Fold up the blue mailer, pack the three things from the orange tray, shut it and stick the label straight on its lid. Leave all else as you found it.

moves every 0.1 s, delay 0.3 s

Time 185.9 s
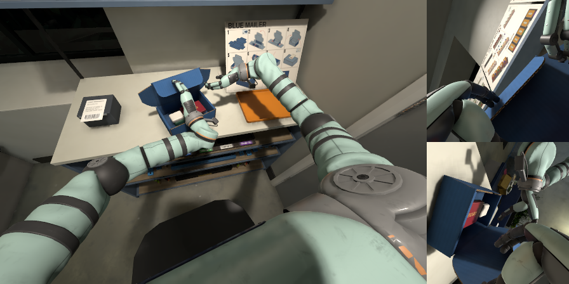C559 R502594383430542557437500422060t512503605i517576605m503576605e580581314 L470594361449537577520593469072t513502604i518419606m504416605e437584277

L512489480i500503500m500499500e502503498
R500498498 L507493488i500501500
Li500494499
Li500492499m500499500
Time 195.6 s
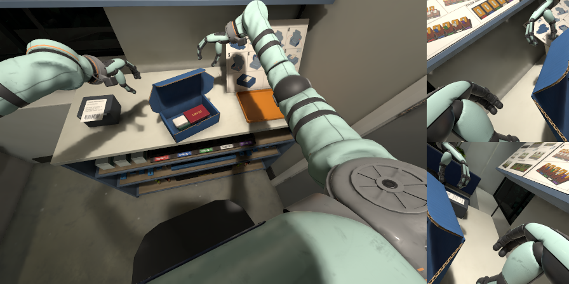C560 R495579395468594486409473531044t513511605i517568605m503568605e554561329 L436579356525594524492526404044t513489605i518433605m504432605e381545261

R511503477 L517504481
R503510478500499500500 L520509488
R492514483 L519514500
R485511484 L519511508
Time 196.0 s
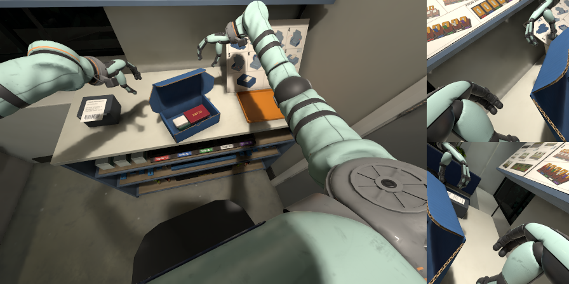C560 R497580393468594487409474531044t513511605i517568605m503568605e557564327 L437580354525594524492526404044t513489605i518433605m504432605e381545260

R483503484 L519503510
R484499483 L520498508
R487498482500500502500 L521498504501500500500
R496501483502499505500 L515501497505501500500t502498500
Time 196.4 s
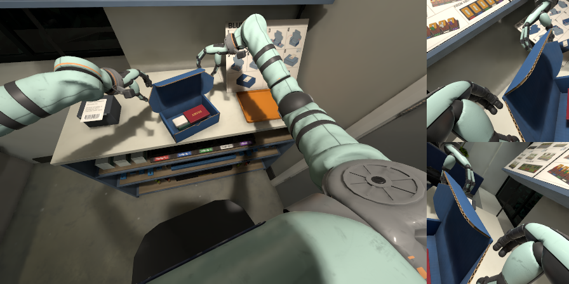C560 R494585385469594487408474530044t513511605i517568605m503568605e561572324 L445585353525594524492526404044t513489605i518433605m504432605e384549264

R504504486503497509500 L510504490510502499500e497516494
R508506487503496512500t503502500 L508506486513503499500t503497500
R509509486504495514500 L508509485514505499500t503497500
R511512485505493516500t504502500 L509512483517507498500t503497500
